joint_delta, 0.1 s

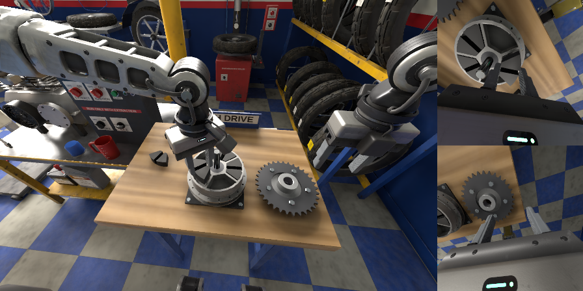R joints 98 60 -88 122 -82 96 -114, 364 -227 151, 0 0 -100, -6 -100 0, 66. L joints 110 30 -108 117 -77 75 -60, 355 80 114, -1 0 -100, -60 80 0, 38. Torso joints 403. Base. Head 6 45. Camera 121 9 428, 70 8 -71, 11 -99 0

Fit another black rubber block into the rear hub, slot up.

L497499498498497499499490 E499500
